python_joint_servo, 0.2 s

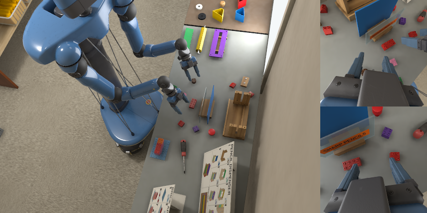R joints -39 14 99 -22 -86 29, 540 46 82, 57 -2 -82, 8 -99 8, 82. L joints 19 -4 126 30 -89 -39, 498 242 126, 60 -32 -73, -47 -88 0, 50. Torso joints 616. Base. Camera 1080 -596 1779, -35 30 -89, 81 57 -13
right.servo_j([-0.673, 0.236, 1.736, -0.379, -1.498, 0.505])
right.gripper.move(0.082)
left.servo_j([0.333, -0.077, 2.194, 0.527, -1.553, -0.672])
left.gripper.move(0.050)
torso.move(0.616)
base.move(0.000, 0.000, 0.000)

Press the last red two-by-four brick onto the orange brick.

right.servo_j([-0.734, 0.234, 1.691, -0.377, -1.344, 0.527])
left.servo_j([0.417, -0.077, 2.178, 0.536, -1.551, -0.709])
